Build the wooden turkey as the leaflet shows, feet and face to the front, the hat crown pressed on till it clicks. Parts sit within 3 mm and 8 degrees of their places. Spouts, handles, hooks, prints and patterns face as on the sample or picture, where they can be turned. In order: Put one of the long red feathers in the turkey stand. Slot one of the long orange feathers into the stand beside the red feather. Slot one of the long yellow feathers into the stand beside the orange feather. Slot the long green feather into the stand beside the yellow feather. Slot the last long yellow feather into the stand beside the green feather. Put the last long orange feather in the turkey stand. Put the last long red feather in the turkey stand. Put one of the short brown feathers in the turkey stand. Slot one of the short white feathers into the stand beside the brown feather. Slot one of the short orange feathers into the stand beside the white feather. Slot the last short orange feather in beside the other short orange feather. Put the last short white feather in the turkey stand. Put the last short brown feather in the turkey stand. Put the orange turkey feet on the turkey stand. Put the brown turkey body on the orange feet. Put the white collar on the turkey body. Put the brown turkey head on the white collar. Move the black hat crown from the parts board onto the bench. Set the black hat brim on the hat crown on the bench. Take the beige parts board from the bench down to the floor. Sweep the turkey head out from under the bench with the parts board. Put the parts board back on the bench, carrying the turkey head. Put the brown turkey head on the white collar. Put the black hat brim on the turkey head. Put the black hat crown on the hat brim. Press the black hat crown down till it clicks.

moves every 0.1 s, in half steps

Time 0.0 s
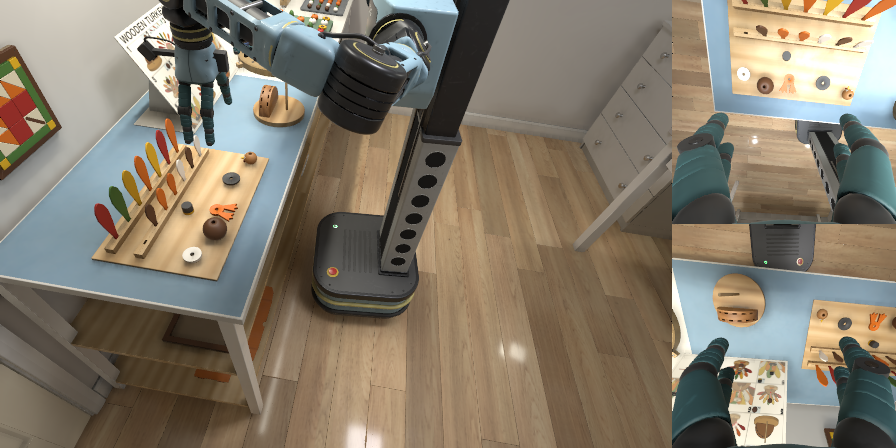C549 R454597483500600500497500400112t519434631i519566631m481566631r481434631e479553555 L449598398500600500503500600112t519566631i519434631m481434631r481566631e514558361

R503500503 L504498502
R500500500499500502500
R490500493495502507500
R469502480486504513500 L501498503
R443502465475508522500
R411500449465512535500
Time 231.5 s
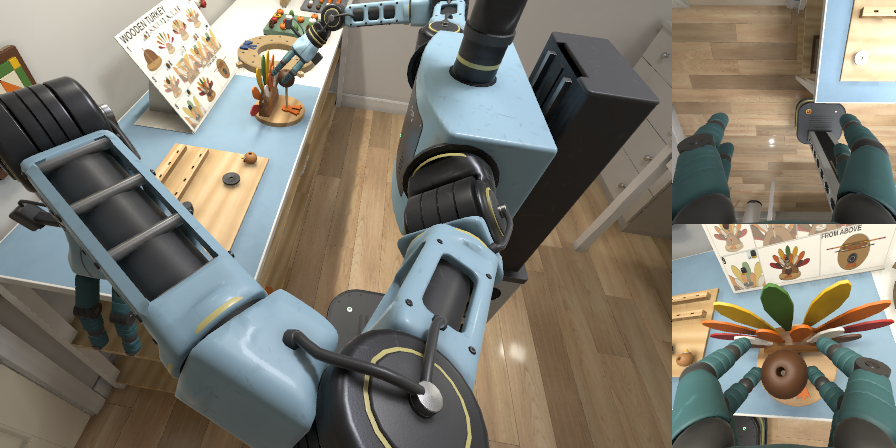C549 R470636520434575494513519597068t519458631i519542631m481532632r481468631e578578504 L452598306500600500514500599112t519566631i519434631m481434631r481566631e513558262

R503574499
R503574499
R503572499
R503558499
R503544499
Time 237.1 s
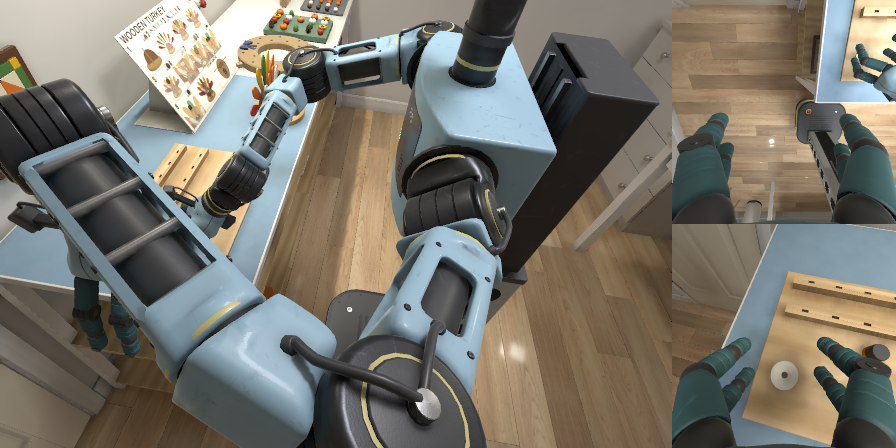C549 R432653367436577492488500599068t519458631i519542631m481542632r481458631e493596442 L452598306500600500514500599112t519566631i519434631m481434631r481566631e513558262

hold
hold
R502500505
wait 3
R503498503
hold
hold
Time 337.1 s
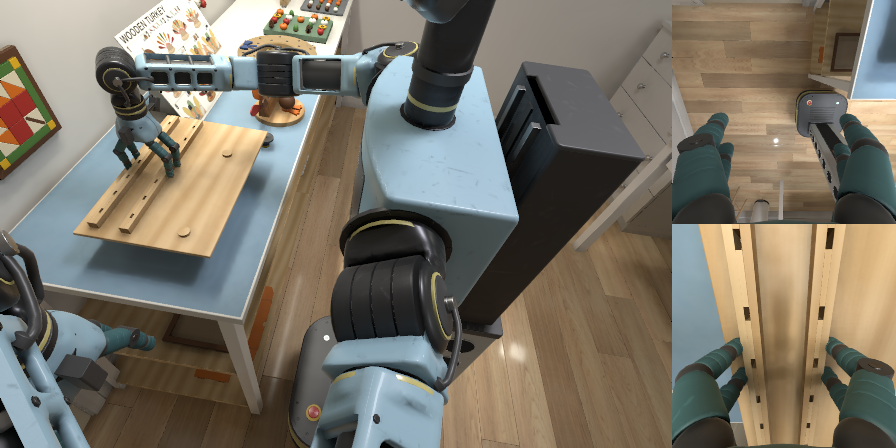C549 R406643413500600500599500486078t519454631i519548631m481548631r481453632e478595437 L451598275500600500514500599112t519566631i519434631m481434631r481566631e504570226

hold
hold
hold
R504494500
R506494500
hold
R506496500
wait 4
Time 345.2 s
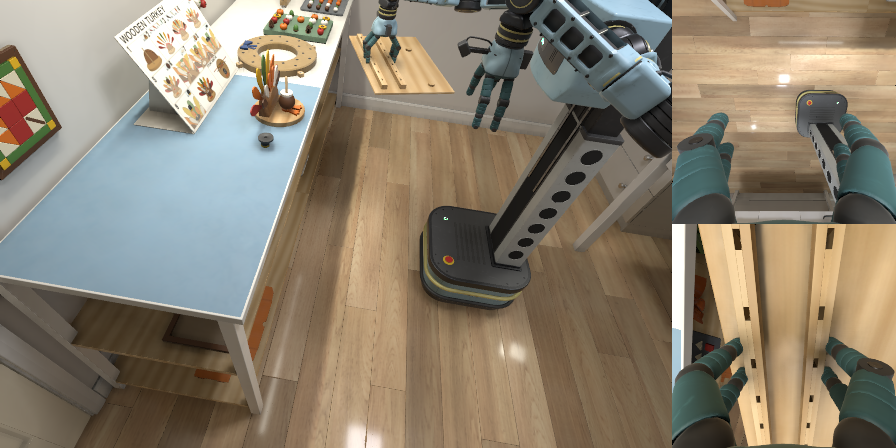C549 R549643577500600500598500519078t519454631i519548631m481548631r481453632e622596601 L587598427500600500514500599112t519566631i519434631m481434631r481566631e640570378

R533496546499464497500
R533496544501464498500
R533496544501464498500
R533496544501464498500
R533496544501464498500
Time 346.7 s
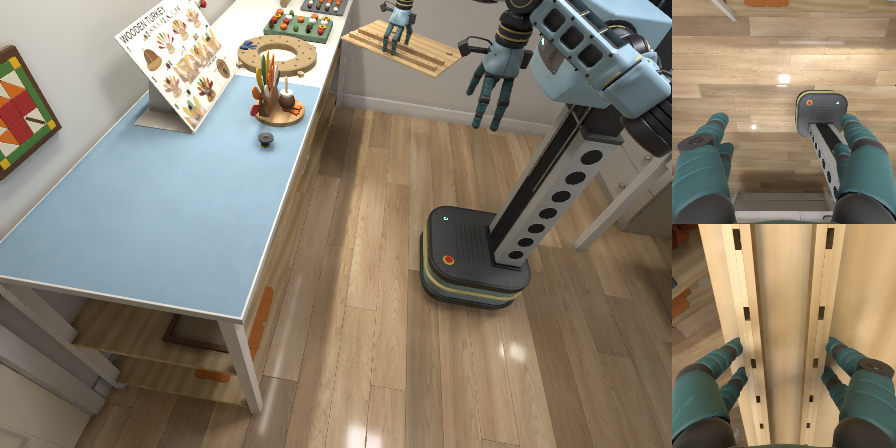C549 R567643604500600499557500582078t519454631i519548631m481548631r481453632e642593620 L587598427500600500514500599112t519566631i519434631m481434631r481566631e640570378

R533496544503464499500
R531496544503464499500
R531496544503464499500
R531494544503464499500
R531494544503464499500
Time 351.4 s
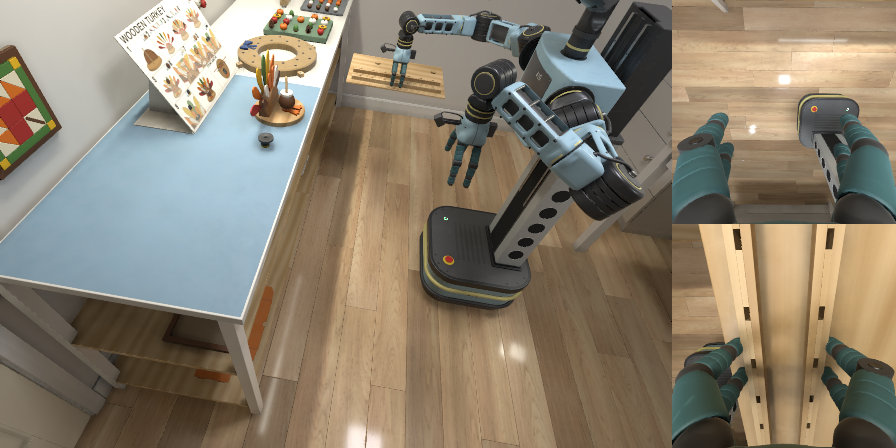C549 R578684621500600500514500599078t519454631i519548631m481548631r481454631e655628626 L587639427500600500514500599112t519566631i519434631m481434631r481566631e640609378

R503548499i501446484m501447485r501550486e498552499 L503552497e500550500
R503544499e498552499 L503550497e499550502
R503548499e496554498 L503554497e500552500
R501544498e496552498 L503550499e497550501
R501544498e496552498 L503548499e497550501
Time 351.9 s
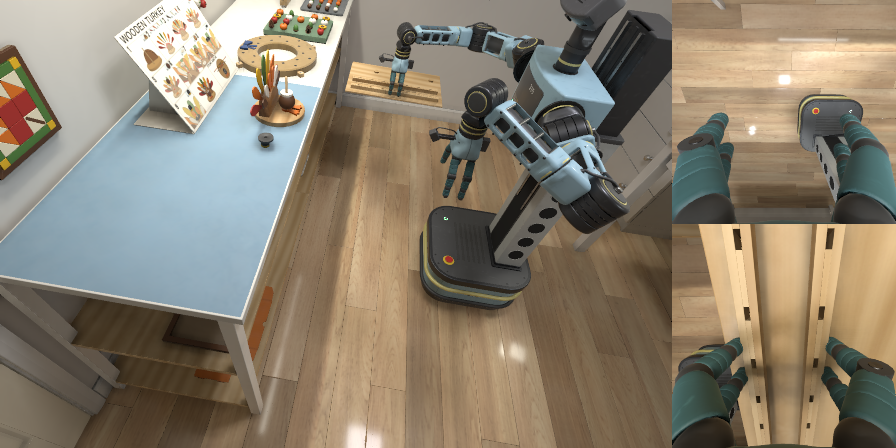C549 R578694621500600500514500599078t519454631i519548631m481548631r481454631e655638626 L587649427500600500514500599112t519566631i519434631m481434631r481566631e640619378

R501546498e496552498 L501552498e497550501
R503544499e498550499 L501548498e497548501
R503546499e498550499 L501550498e500548500
R503544499e498548499 L503548499e499548502
R503544499e498550499 L503550499e500550500
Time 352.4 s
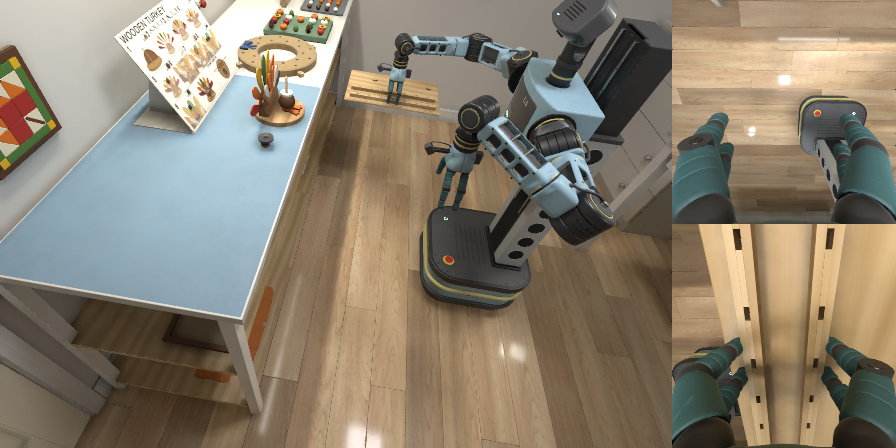C549 R578704621500600500514500599078t519454631i519548631m481548631r481454631e655648626 L587659427500600500514500599112t519566631i519434631m481434631r481566631e640629378

R500544500e498550499 L503550499e499550502
R500546500e496554498 L503552499e499552502
R500552500e496558498 L503556499e500554500
R503552499e498558499 L503556499e500554500
R503552499e498556499 L501556498e500556500
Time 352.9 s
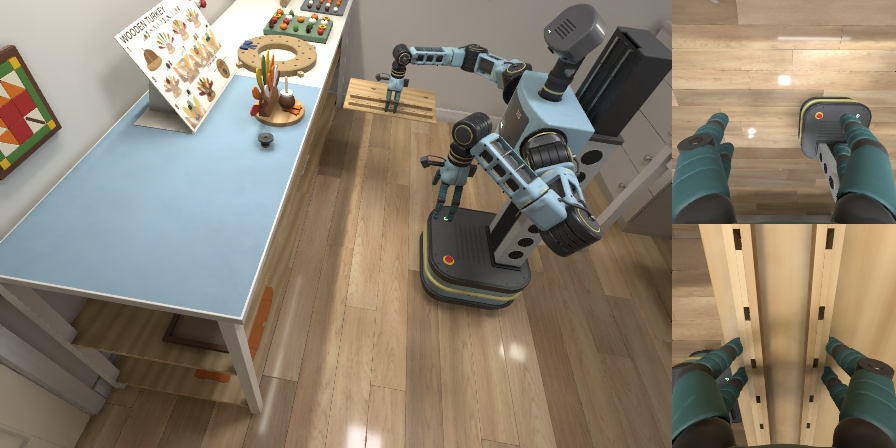C549 R578715621500600500514500599078t519454631i519548631m481548631r481454631e655658626 L587670427500600500514500599112t519566631i519434631m481434631r481566631e640640378

R503548499e498556499 L501552498e497554501
R501540498e498554499 L501546498e497552501
R501530498e498548499 L503536499e497542501
R501520498e498534499 L503526499e497530501
R503510499
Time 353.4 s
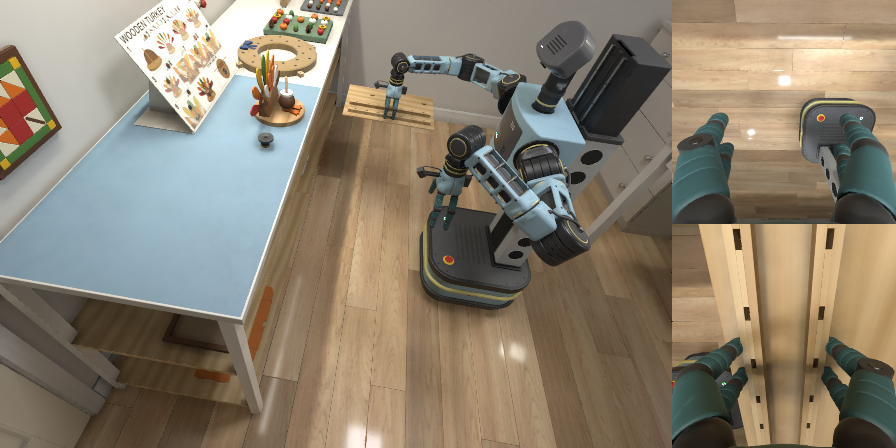C549 R578722621500600500514500599078t519454631i519548631m481548631r481454631e655668626 L587677427500600500514500599112t519566631i519434631m481434631r481566631e640649378

hold
hold
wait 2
L503502499
R501502498e498508499 L503508499e500506500
R501510498e498516499 L503514499e500514500
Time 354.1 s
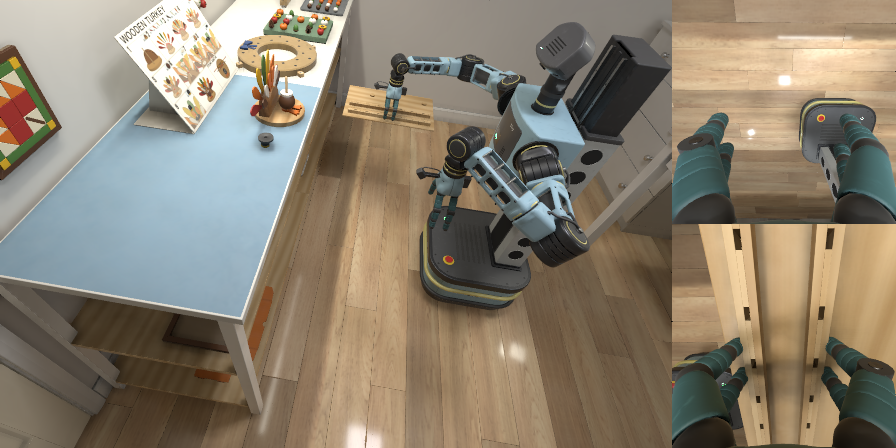C549 R578723621500600500514500599078t519454631i519548631m481548631r481454631e655669626 L587678427500600500514500599112t519566631i519434631m481434631r481566631e640650378

R501520498e498526499 L501524498e500524500
R502528501e498534499 L501534498e497534501
R502538501e498544499 L501544498e500544500
R502548501e498552499 L503554499e500552500
R501558498e498558499 L503564499e500558500
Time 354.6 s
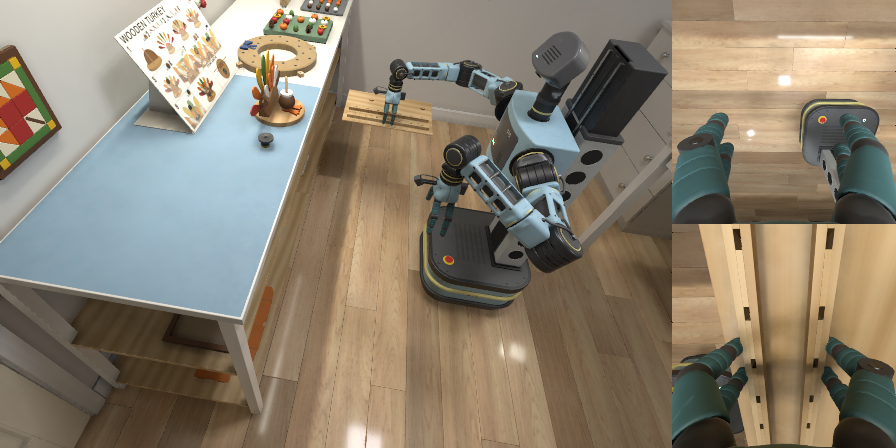C549 R578730621500600500514500599078t519454631i519548631m481548631r481454631e655676626 L587685427500600500514500599112t519566631i519434631m481434631r481566631e640657378

R501564498e498562499 L503568499e501562498
R501562498e498560499 L501566498e500562500
R503558499e498562499 L501564498e500562500
R503558499e498562499 L501562498e500562500
R500556500e498562499 L503562499e500560500
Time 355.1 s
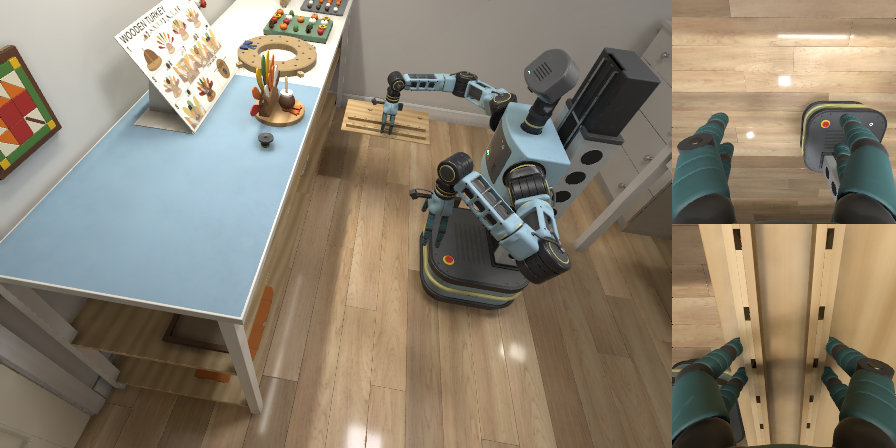C549 R578742621500600500514500599078t519454631i519548631m481548631r481454631e655688626 L587697427500600500514500599112t519566631i519434631m481434631r481566631e640669378

R500556500e498562499 L503560499e500560500
R500556500e496562498 L503560499e500560500
R501556498e498560499 L501560498e500560500
R501554498e498560499 L501558498e498560499
R501554498e498560499 L501560498e500560500
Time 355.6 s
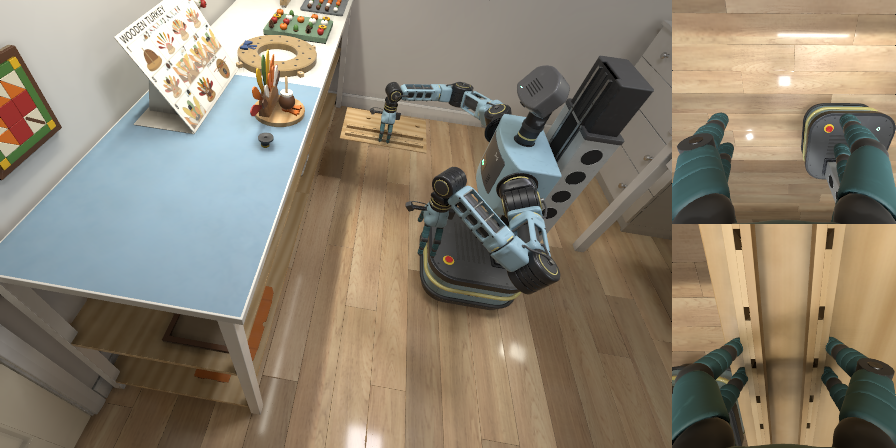C549 R578754621500600500514500599078t519454631i519548631m481548631r481454631e655700626 L587709427500600500514500599112t519566631i519434631m481434631r481566631e640681378

R503552499e498560499 L503558499e498558499
R503552499e498556499 L503556499e500556500
R502550501e498554499 L503554499e500554500
R500548500e498554499 L501554498e500552500
R500548500e498554499 L501554498e499552502
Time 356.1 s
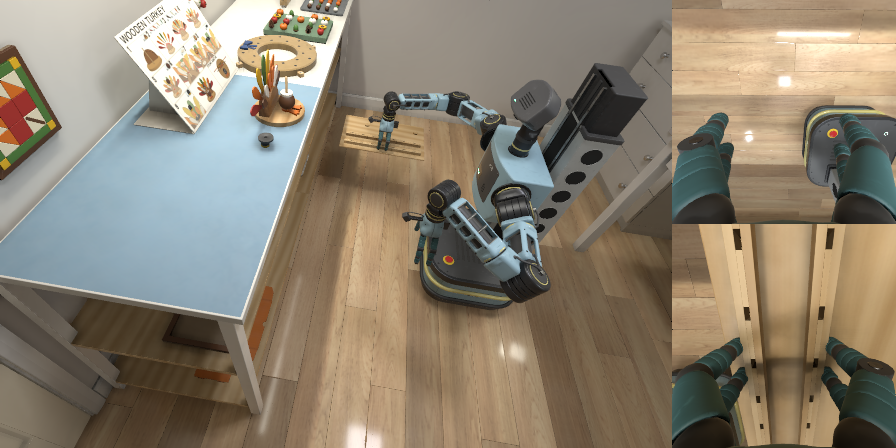C549 R578766621500600500514500599078t519454631i519548631m481548631r481454631e655711626 L587721427500600500514500599112t519566631i519434631m481434631r481566631e640692378

R501550498e498556499 L500556500e499554502
R501554498e498560499 L502558501e497558501
R503554499e498560499 L503560499e498560499
R500548500t499537495i501446485m501447486r501550486e498556499 L503554499e500556500
R502548501i501446485m501447486r501550486e498554499 L501554498e500554500
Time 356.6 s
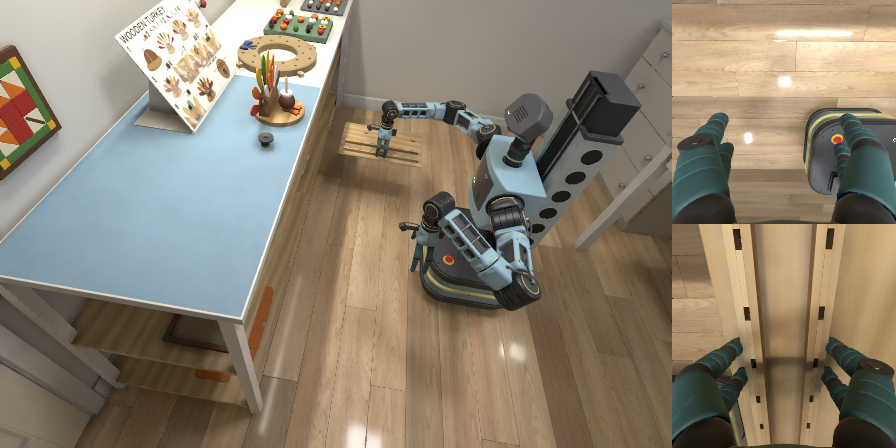C549 R578777621500600500514500599078t519454631i519548631m481548631r481454631e655722626 L587732427500600500514500599112t519566631i519434631m481434631r481566631e640704378

R500548500t500537494i501446484m501447485r501550486e498554499 L501552498e500552500
R502550501i501446484m501447485r501550486e498554499 L501554498e500554500
R501548498i501446484m501447485r501550486e498554499 L501552498e500552500
R501546498e498552499 L500552500e497552501
R501548498e498554499 L502554501e500554500
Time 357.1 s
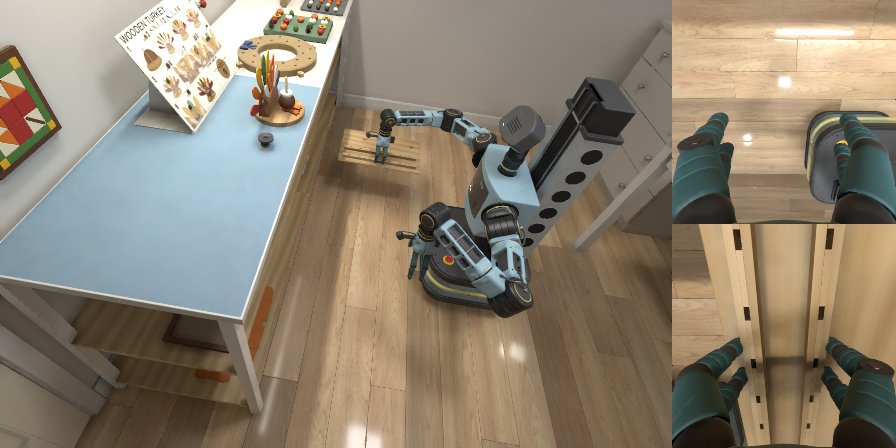C549 R578788621500600500514500599078t519454631i519548631m481548631r481454631e655733626 L587743427500600500514500599112t519566631i519434631m481434631r481566631e640714378

R500550500e498554499 L502554501e500554500
R502550501e498556499 L503554499e500554500
R500548500e498554499 L501552498e500554500
R500544500e498554499 L501550498e497552501
R500538500e498552499 L501544498e497548501
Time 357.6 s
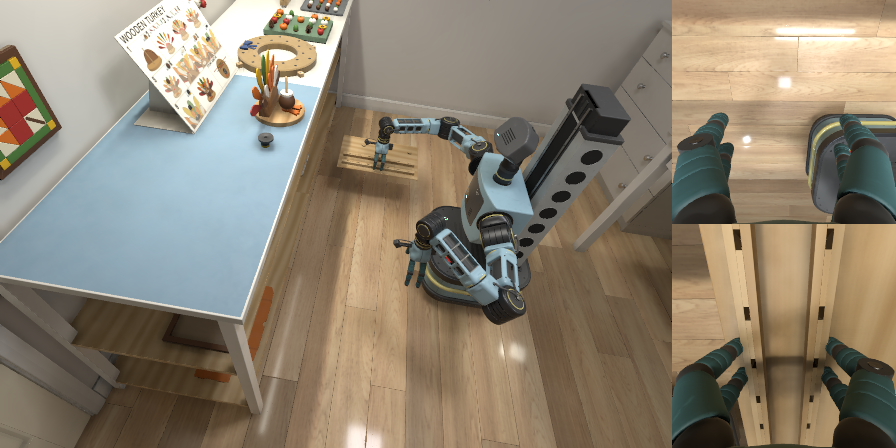C549 R578798621500600500514500599078t519454631i519548631m481548631r481454631e655743626 L587753427500600500514500599112t519566631i519434631m481434631r481566631e640725378

R500528500i501446484m501447485r501550486e498544499 L500534500e497540501
R503518499i501446484m501447485r501550486e500532500 L502522501
Ri501446484m501447485r501550486e500518500 L502512501
Ri501446484m501447485r501550486
R500498500i501446484m501447485r501550486
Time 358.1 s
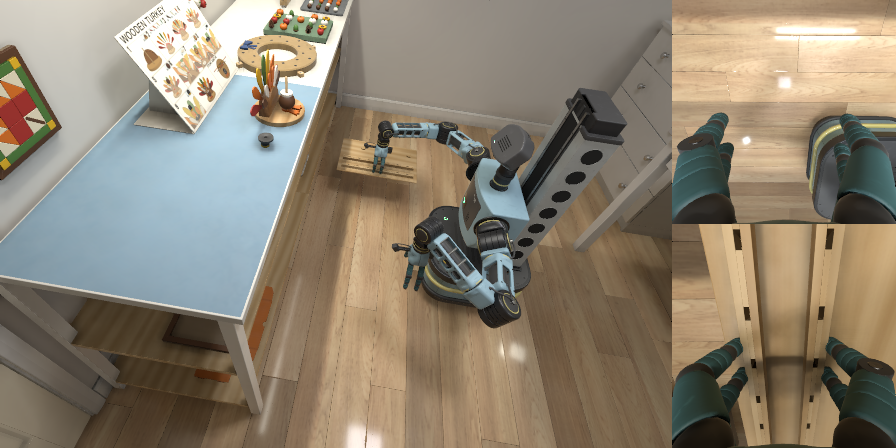C549 R578803621500600500514500599078t519454631i519548631m481548631r481454631e655749626 L587758427500600500514500599112t519566631i519434631m481434631r481566631e640730378

Ri501446484m501447485r501550486 L501502498
Ri501446484m501447485r501550486
Ri501446484m501447485r501550486
Ri501446484m501447485r501550486
Ri501446484m501447485r501550486
Ri501446484m501447485r501550486
Ri501446484m501447485r501550486
Ri501446484m501447485r501550486 Le496506500
Ri501446484m501447485r501550486
Ri501446484m501447485r501550486 Le494508500
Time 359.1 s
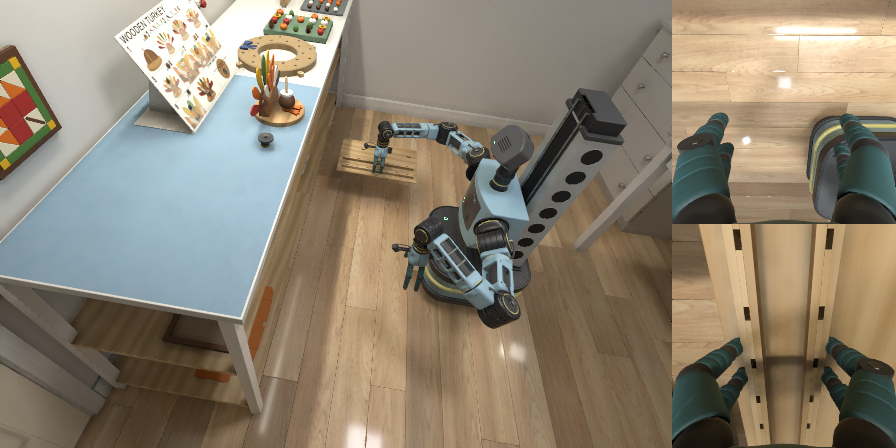C549 R578803621500600500514500599078t519454631i519548631m481548631r481454631e655750626 L587758427500600500514500599112t519566631i519434631m481434631r481566631e640731378

Ri501446484m501447485r501550486
Ri501446484m501447485r501550486 Le496506498
Ri501446484m501447485r501550486 Le496506498
Ri501446484m501447485r501550486 Le494506500
Ri501446484m501447485r501550486 Le494506500
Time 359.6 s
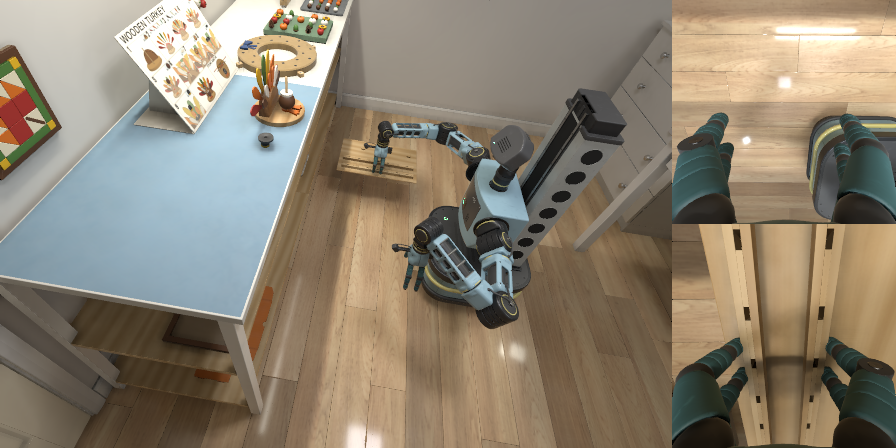C549 R578803621500600500514500599078t519454631i519548631m481548631r481454631e655750626 L587758427500600500514500599112t519566631i519434631m481434631r481566631e639732379

Ri501446484m501447485r501550486 Le494506500
Ri501446484m501447485r501550486 Le496506500
Ri501446484m501447485r501550486 L500500500500498500500e494504500
R500502500i501446484m501447485r501550486 L500506500500490496500
R500512500i501446484m501447485r501550486 L497512501499478491500
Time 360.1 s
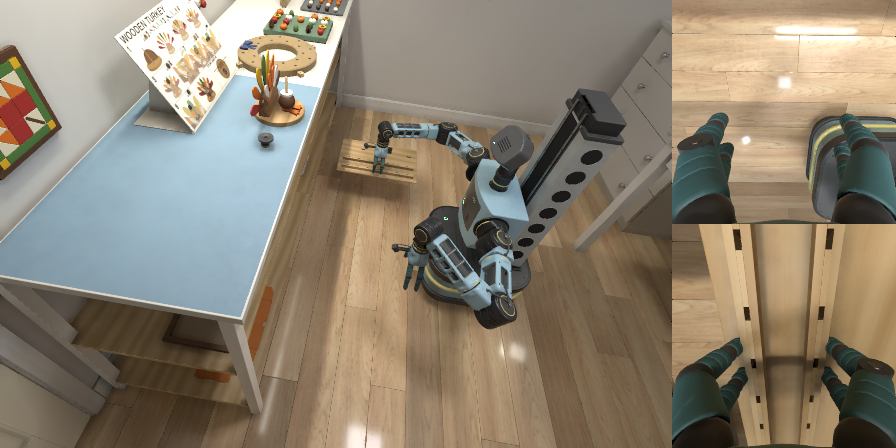C549 R578803621500600500514500599078t519454631i519548631m481548631r481454631e655750626 L587758427501600500512500599112t519566631i519434631m481434631r481566631e638733379

R500520500i501446484m501447485r501550486 L497520503500468485500
R503524499i501446484m501447485r501550486e499504497 L495524502500460480500e467528510
R503524499i501446484m501447485r501550486e496502498 L495526502500454478500
R501526498i501446484m501447485r501550486e501502498 L495530502503452477500
R500526500i501446484m501447485r501550486e499502497 L495532502505450478500e480524507
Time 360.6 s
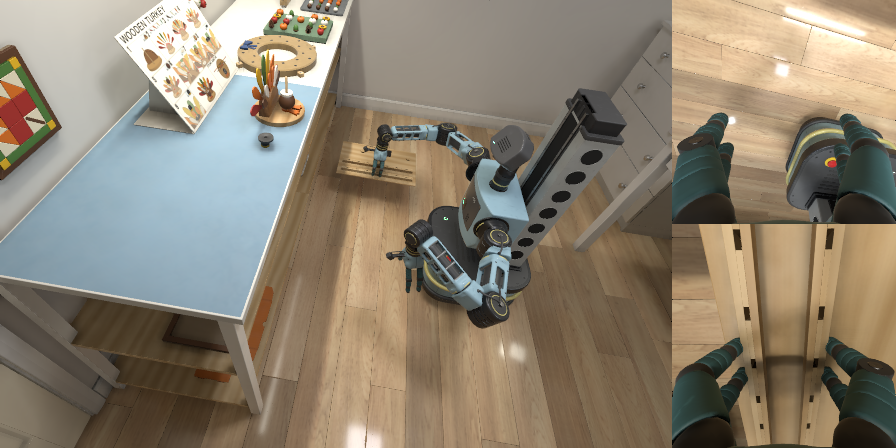C549 R578808621500600500514500599078t519454631i519548631m481548631r481454631e655751626 L587762428511599501491500600112t519566631i519434631m481434631r481566631e634735380

R500528500i501446484m501447485r501550486 L494530504505452478500e485520505
R502528501503500499500i501446484m501447485r501550486 L494530504507452479500
R502530501i501446484m501447485r501550486 L495530502509452480500
R500528500i501446484m501447485r501550486 L495530502509452480500
R500528500i501446484m501447485r501550486 L495530502510452481500
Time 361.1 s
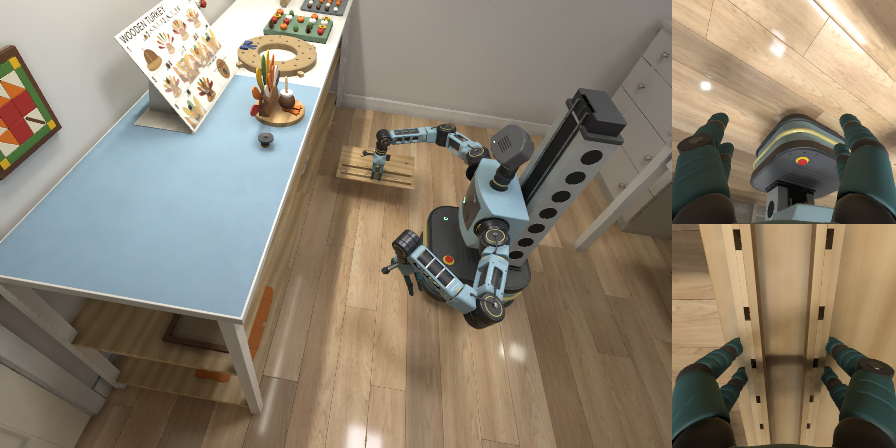C549 R578815621500600500514500599078t519454631i519548631m481548631r481454631e654752625 L585769429525596513455500590112t519566631i519434631m481434631r481566631e632738381

R500528500i501446484m501447485r501550486 L495530502512452481500
R501528498i501446484m501447485r501550486 L495532502513452484500
R501528498i501446484m501447485r501550486 L496532500513452484500
R501528498i501446484m501447485r501550486 L496532500515452485500
R502528501i501446484m501447485r501550486 L495532502517452485500
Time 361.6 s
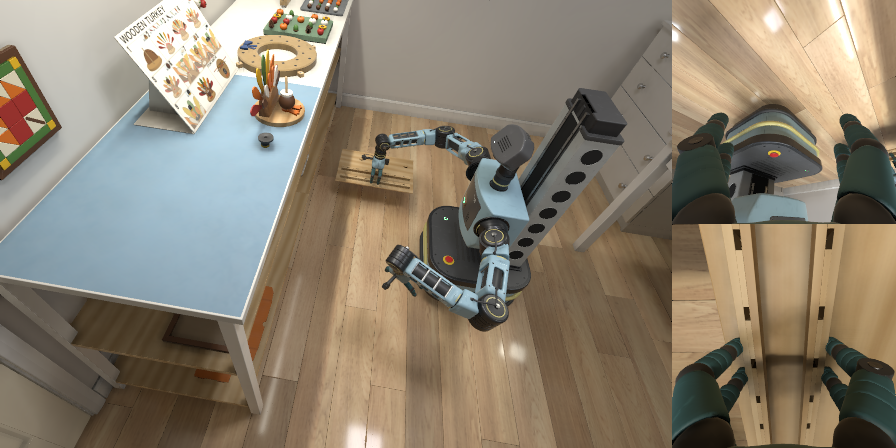C549 R578822621500600500514500599078t519454631i519548631m481548631r481454631e653754624 L584775430530591530429500570112t519566631i519434631m481434631r481566631e635739379

R502528501i501446484m501447485r501550486 L495532502517452485500
R500528500503500499500i501446484m501447485r501550486 L495532502518452488500
R500528500i501446484m501447485r501550486 L496534500520452489500
R500528500i501446484m501447485r501550486 L496534500519452491500
R500528500i501446484m501447485r501550486 L496534500521452491500
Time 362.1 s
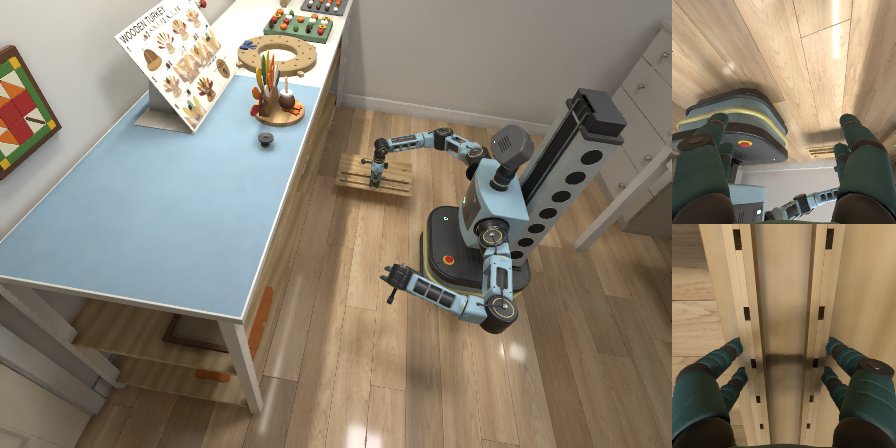C549 R578828621501600500514500599078t519454631i519548631m481548631r481454631e652757623 L583781431525584548412500547112t519566631i519434631m481434631r481566631e642737378

R500528500i501446484m501447485r501550486 L497536503520452493500
R500528500i501446484m501447485r501550486 L497536503522450494500
R500528500i501446484m501447485r501550486 L497536503521450496500
R501528498i501446484m501447485r501550486 L497538501523452497500
R500528500i501446484m501447485r501550486 L497538501522452499500
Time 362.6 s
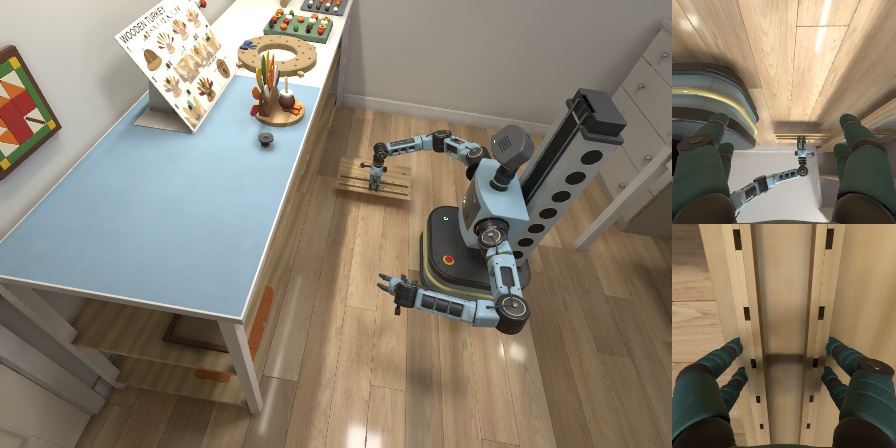C549 R578835620501600500514500599078t519454631i519548631m481548631r481454631e651759622 L582788432508574567401500513112t519566631i519434631m481434631r481566631e650733376

R500530500i501446484m501447485r501550486 L497540503522452500500
R500528500i501446484m501447485r501550486 L497540503521452502500
R500528500i501446484m501447485r501550486 L496542505523452503500
R500528500i501446484m501447485r501550486 L496542505522452505500
R502528501i501446484m501447485r501550486 L496544505522450505500
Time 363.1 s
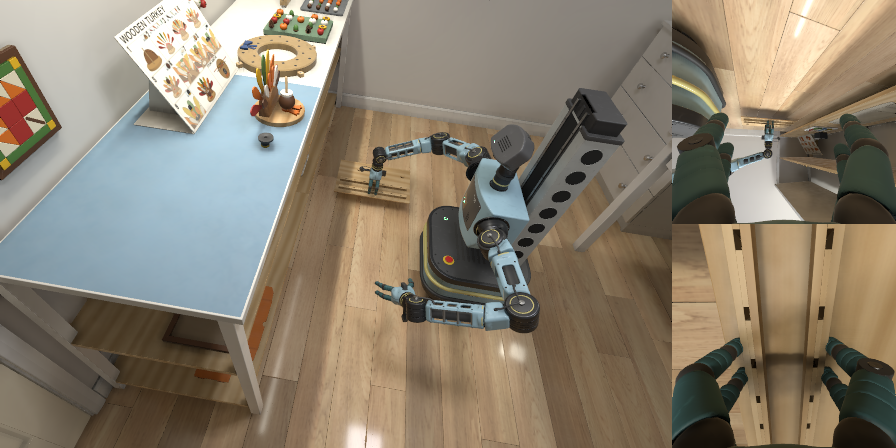C549 R578842621501600500514500599078t519454631i519548631m481548631r481454631e650762621 L580796433485563576402500480112t519566631i519434631m481434631r481566631e656729376

R500528500i501446484m501447485r501550486 L498546506521450507500
R500528500i501446484m501447485r501550486 L498548506521452507500
R500528500i501446484m501447485r501550486 L496552505520452509500
R501526498i501446484m501447485r501550486 L496554505519452510500
R500524500i501446484m501447485r501550486 L495558507517450511500
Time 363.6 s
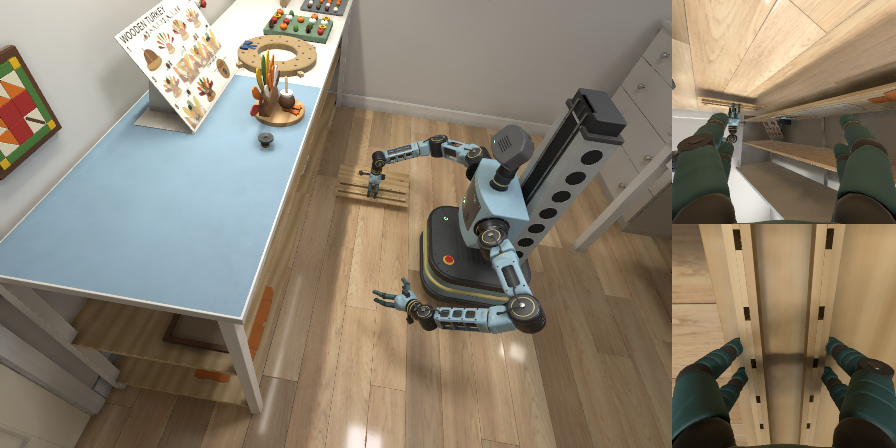C549 R578849620501600500514500599078t519454631i519548631m481548631r481454631e648764619 L579806434456550575414500450112t519566631i519434631m481434631r481566631e660731376

R500522500i501446484m501447485r501550486e492508492 L495560507516450513500e522560499
R500520500i501446484m501447485r501550486e491512492 L495566511516452513500e518572499
R500516500i501446484m501447485r501550486 L496572514516456513500e490570502
R502512501i501446484m501447485r501550486 L498580514513462510500e435542501
R499508502i501446484m501447485r501550486 L497588507509466510500e382522507
